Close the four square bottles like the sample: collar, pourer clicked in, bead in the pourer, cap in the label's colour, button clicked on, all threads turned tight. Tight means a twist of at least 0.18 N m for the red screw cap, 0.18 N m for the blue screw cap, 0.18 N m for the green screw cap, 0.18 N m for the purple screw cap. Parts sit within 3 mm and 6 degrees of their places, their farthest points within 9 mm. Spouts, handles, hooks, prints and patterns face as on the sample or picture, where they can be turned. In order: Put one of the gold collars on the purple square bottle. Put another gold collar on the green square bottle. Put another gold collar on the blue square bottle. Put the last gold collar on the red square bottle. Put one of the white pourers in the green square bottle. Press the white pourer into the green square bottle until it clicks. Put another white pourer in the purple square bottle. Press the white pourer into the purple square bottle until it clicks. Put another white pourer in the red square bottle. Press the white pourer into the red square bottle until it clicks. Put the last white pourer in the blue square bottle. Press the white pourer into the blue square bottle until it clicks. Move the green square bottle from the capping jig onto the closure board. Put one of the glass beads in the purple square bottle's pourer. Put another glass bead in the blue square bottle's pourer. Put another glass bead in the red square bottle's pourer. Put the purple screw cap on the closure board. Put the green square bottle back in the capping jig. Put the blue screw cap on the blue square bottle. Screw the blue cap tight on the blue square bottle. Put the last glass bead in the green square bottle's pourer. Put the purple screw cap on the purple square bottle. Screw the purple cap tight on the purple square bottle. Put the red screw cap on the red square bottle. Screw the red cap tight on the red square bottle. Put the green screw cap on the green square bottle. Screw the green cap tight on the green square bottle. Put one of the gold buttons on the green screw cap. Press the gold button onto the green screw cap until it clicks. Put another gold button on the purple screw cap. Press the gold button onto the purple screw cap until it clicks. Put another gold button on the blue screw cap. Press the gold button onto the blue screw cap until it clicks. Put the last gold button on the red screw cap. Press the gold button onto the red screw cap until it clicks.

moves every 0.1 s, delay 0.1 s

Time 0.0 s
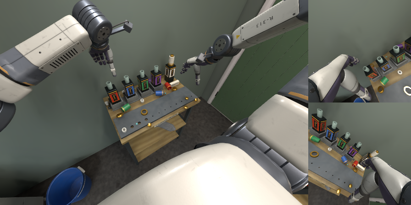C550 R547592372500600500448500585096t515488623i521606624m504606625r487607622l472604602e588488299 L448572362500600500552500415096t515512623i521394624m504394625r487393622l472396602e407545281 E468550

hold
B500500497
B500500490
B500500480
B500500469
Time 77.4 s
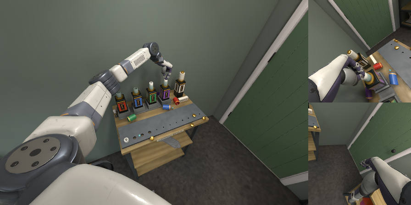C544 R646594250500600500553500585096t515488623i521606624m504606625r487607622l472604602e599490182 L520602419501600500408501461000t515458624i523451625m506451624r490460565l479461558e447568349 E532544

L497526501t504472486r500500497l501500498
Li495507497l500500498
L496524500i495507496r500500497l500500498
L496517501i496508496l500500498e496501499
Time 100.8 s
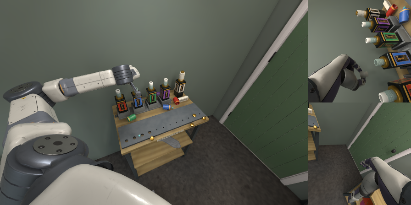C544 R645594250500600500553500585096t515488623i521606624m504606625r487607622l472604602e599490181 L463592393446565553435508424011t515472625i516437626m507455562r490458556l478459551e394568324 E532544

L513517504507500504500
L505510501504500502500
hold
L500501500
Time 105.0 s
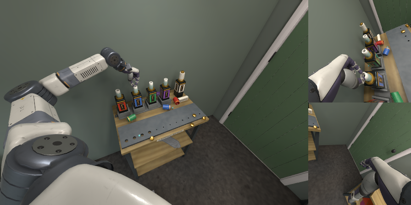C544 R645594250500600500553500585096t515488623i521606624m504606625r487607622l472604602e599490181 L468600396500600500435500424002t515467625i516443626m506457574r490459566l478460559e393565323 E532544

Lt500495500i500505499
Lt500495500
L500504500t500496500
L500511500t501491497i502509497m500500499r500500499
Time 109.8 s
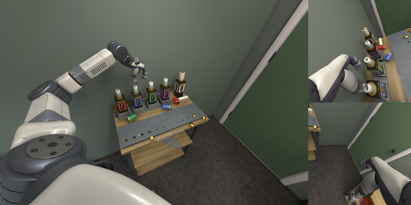C544 R645594250500600500553500585096t515488623i521606624m504606625r487607622l472604602e599490181 L478594401500600500436500423047t515485625i524423626m506423625r490460566l479461559e401569330 E532544

L522502509500498500500t501491499i500504499m500504499r500500498l500499498
L521503509t500501500i500502500m500501500r501500500l500499500
L520504509500499500500t500494499i500506499m500505499r500500499l501500500
L518505508500499500500t499501500i500499500m500499500r500500501l501500501
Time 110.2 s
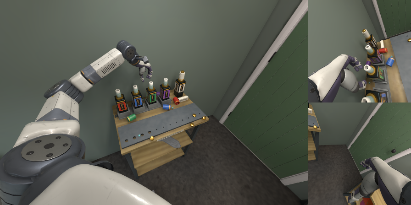C544 R645594250500600500553500585096t515488623i521606624m504606625r487607622l472604602e598490181 L486595404500600500438500421037t515480624i524427625m506427625r490460565l478461559e410572335 E532544

L515505506t500492499i500502500m500503500r499500500
L511505504501499500500t500501501i500499501m500500501r500500501l500500501
L508505503501499500500
L505506502i500499500m500499500
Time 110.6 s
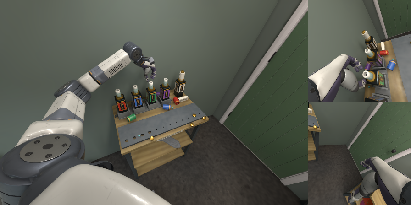C544 R645594250500600500553500585096t515488623i521606624m504606625r487607622l472604602e598490181 L492597407500600500439500421033t515476624i524428626m506428625r490460566l479461559e416574338 E532544

L503506502
L502504502
L501502501
hold
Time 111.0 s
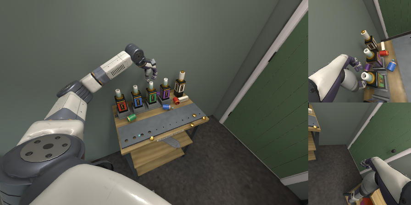C544 R645594250500600500553500585096t515488623i521606624m504606625r487607622l472604602e598490181 L494599408500600500440500420036t515479625i524428625m506428625r490460566l479461560e417575339 E532544

hold
L501510500
L501520500
L501524500
L500522500
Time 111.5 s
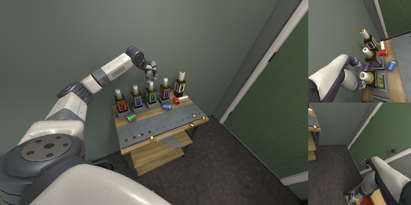C544 R645594250500600500553500585096t515488623i521606624m504606625r487607622l472604602e598490181 L494603408500600500439500420036t515479625i524428625m506428625r490460566l479461560e417576338 E532544

L500516500
L500510500
L500504500
hold
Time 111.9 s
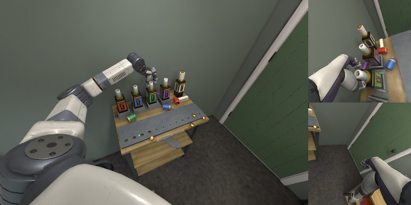C544 R645594250500600500553500585096t515488623i521606624m504606625r487607622l472604602e599490181 L494610408500600500439500420036t515479625i524428625m506428625r490460566l479461560e417579337 E532544

hold
L500500500t500493499i500505500m500505500
hold
Lt500494500i500505500m500505500
Lt500501500i500505500m500505500
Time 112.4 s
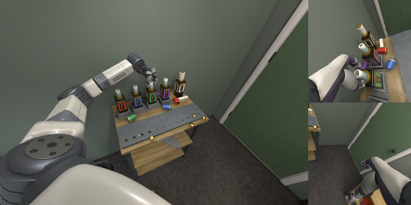C544 R645594250500600500553500585096t515488623i521606624m504606625r487607622l472604602e599490181 L494610408500600500439500420028t515475624i524431625m506431625r490460566l479461560e416579337 E532544

Li500505500m500505500
Li500505500m500505500
Li500505500m500505500
Lt500496499i500502499m500501499
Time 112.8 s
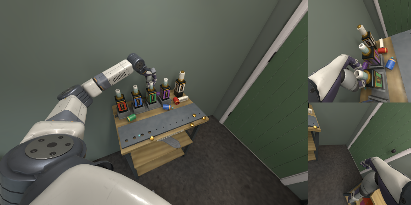C544 R645594250500600500553500585096t515488623i521606624m504606625r487607622l472604602e598490181 L494610408500600500439500420024t515476625i524437626m506437626r490460566l479461560e416579337 E532544

Lt501487497i499504498m500503498r500500498l500500498
Lt502480495i498507498m500507497r500500497
Lt502480494i498510497m500509496r500500497l501500497
Lt501481495i498511497m500510496r500500497
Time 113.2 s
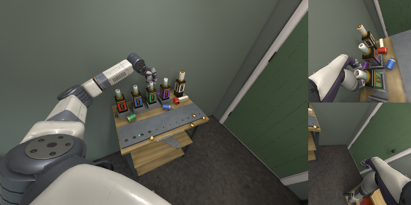C544 R645594250500600500553500585096t515488623i521606624m504606625r487607622l472604602e598490181 L494610408500600500440500420021t515473624i524437626m506437625r490460564l479461558e417579337 E532544

Lm499511496r500500497l501499497
Lr500500497
Lr500500497l500500498
Lm500510496r500499497l500500498
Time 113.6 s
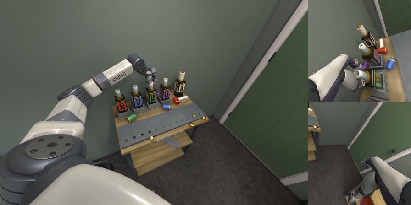C544 R645594250500600500553500585096t515488623i521606624m504606625r487607622l472604602e598490181 L494610408500600500439500420020t515473624i523438626m506438625r490460560l479460555e416579337 E532544

L500497500
L500491500r500499498l500499498
L500481500
L500468500
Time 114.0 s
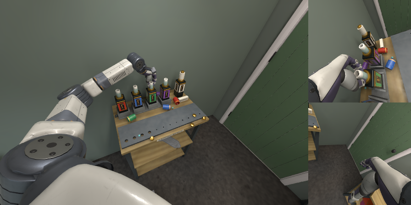C544 R645594250500600500553500585096t515488623i521606624m504606625r487607622l472604602e598490180 L494609407500600500440500420020t515473624i523438626m506438625r490459558l479459552e417579337 E532544

L502460497r499499499l500499499
L506460493
L513469487
L521481480r500498499
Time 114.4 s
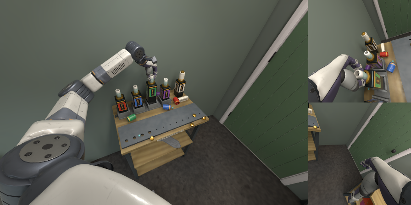C544 R645594250500600500553500585096t515488623i521606624m504606625r487607622l472604602e599490181 L495594406500600501440500420020t515473624i523438626m506438625r490458556l478458551e418575339 E532544

L526490475e509499504
L528495473e509499504
L528497472
L528498472
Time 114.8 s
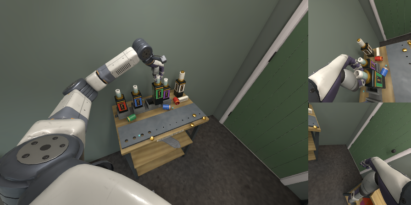C544 R645594250500600500553500585096t515488623i521606624m504606625r487607622l472604602e598490181 L506591396500600501439500420020t515473624i523438626m506438625r490457556l478458551e422574341 E532544

L528500472
L528501472
L528502472
L528503472
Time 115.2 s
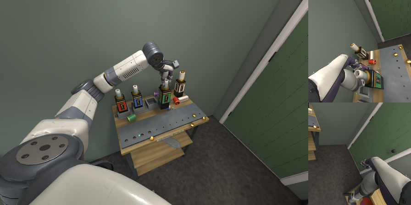C544 R645594250500600500553500585096t515488623i521606624m504606625r487607622l472604602e599490180 L518592384500600501440500420020t515473624i523438626m506438625r490457556l478458551e428576343 E532544

L526505474
L525508476
L519510480
L512511488
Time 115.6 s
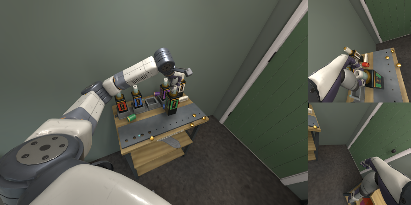C544 R645594250500600500553500585096t515488623i521606624m504606625r487607622l472604602e598490181 L528595374500600500440500420020t515473624i523438626m506438625r490457556l478458551e436579344 E532544

L505508494
hold
L500499499
hold
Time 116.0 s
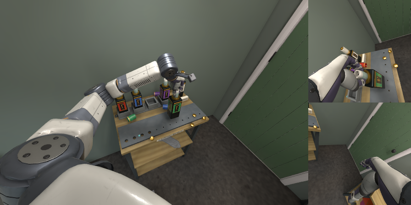C544 R645594250500600500553500585096t515488623i521606624m504606625r487607622l472604602e598490181 L530598372500600500440500420020t515473624i523438626m506438626r490457556l478458551e438581344 E532544

hold
L500502499
L500506499
L500510499500500501500
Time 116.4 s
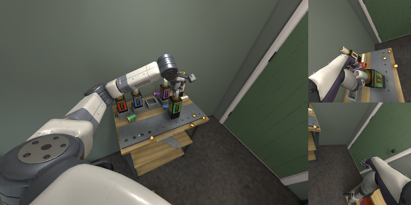C544 R645594250500600500553500585096t515488623i521606624m504606625r487607622l472604602e598490181 L531599372500600500439500420020t515473624i523438626m506438626r490457556l478458551e438581344 E532544

L500511499
L500512499501500501500e498502499
L500512499e497503498
L500511499e497503498
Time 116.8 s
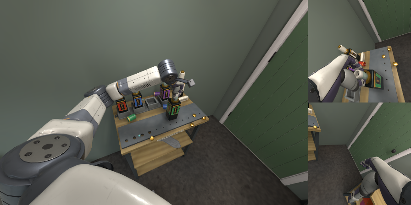C544 R645594250500600500553500585096t515488623i521606624m504606625r487607622l472604602e598490180 L531605372498600501439500420020t515473624i523438626m506438626r490457556l478458551e438583343 E532544

L500510500
L500508500
L500505500
hold
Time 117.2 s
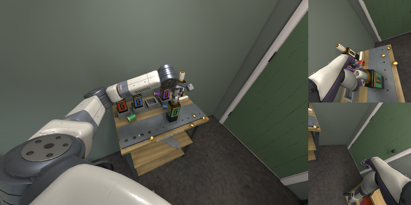C544 R645594250500600500553500585096t515488623i521606624m504606625r487607622l472604602e599490181 L531609372499600501440500420020t515473624i523438626m506438625r490457556l478458551e437585342 E532544

hold
L500498500
hold
hold
hold
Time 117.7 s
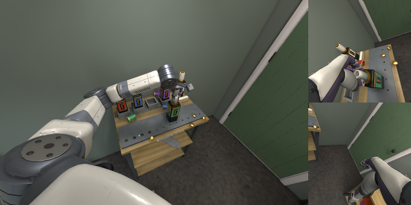C544 R645594250500600500553500585096t515488623i521606624m504606625r487607622l472604602e599490181 L531609372498600501439500420020t514473624i523438626m506438625r490457556l478458551e437585342 E532544

hold
L500500499t501486497i499507498m500507497
Lt500496499i500502499m500502499
Lt500501500i500499500m500499500
Lt500503500i500496500m500497500
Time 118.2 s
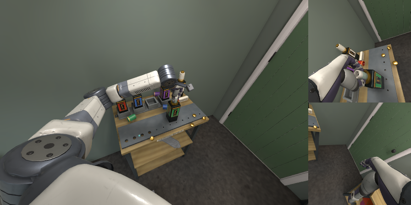C544 R645594250500600500553500585096t515488623i521606624m504606625r487607622l472604602e599490181 L531609372499600501439500420021t514474624i523438626m506437626r490457556l478458551e437585342 E532544

Lt501504500i500493500m500494500
Lt501510500i500487500m500487500r500501502l500500503
Lt501505500i500490500r500502506l500501503
Li500495500m500495500r500501504l501502506
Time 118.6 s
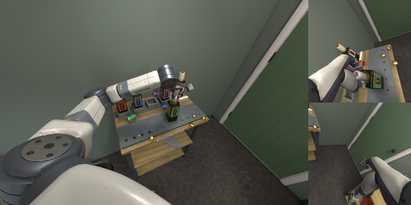C544 R645594250500600500553500585096t515488623i521606624m504606625r487607622l472604602e599490181 L531609372499600501439500420035t515480625i523430626m506430626r490457556l478458552e437585342 E532544

Lt500499500r500502506l500501503
Lr500501505l500500503
L500498500r500502503l500500502
L500489500r500500502
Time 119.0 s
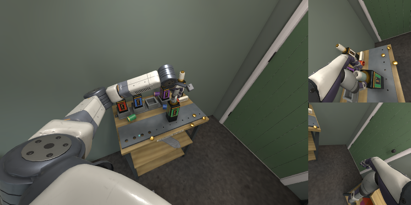C544 R645594250500600500553500585096t515488623i521606624m504606625r487607622l472604602e599490181 L531609372498600501439500420042t515482624i523425626m506425626r490460564l478460557e437585342 E532544

L499480501500499500500
L493474509500495500500l501500501
L485478518500490499500
L476496530500482499500l500501501
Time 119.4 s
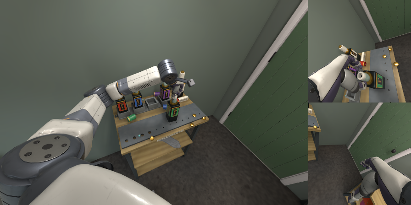C544 R645594250500600500553500585096t515488623i521606624m504606625r487607622l472604602e599490181 L530602373498600501442500419042t515482625i523425626m506425626r490460566l478460559e438582344 E532544

L469515537500475499500l500501501
L467526541500470499500
L468528540500468498500
L469530538500467498500e499507497
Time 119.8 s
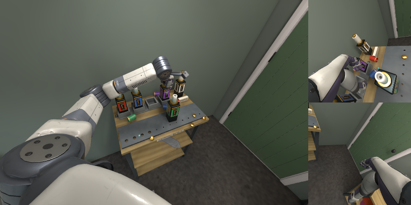C544 R645594250500600500553500585096t515488623i521606624m504606625r487607622l472604602e599490181 L518605387500600500471500404042t515482625i523425626m506425626r490460566l478461560e434582343 E532544

L469530537500465499500e504507498
L471530536500465499500e510508499
L472531535501465499500e515509500
L472533535501465499500
